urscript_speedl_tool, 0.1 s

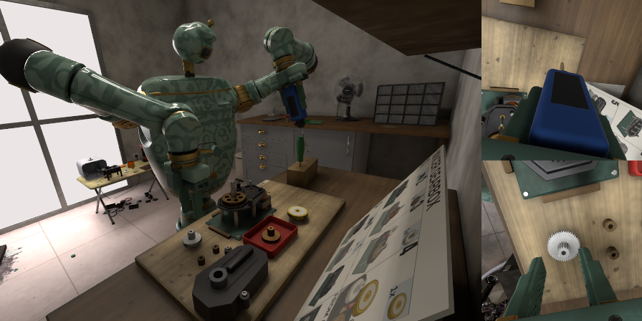R -135 276 474, 0 100 1, 77 0 -64, 36. L 172 70 721, 23 95 -19, 73 -30 -62, 42. Base. Camera 390, -2 31 95, 100 6 0

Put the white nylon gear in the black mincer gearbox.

speedl(in_tool([0.000, 0.000, 0.000, 0.00, 0.00, 0.00]), a=5) # right
rq_move(171) # right
speedl(in_tool([0.000, 0.000, 0.000, 0.00, 0.00, 0.00]), a=5) # left
rq_move(181) # left
set_base([0.000, 0.000, 0.00])
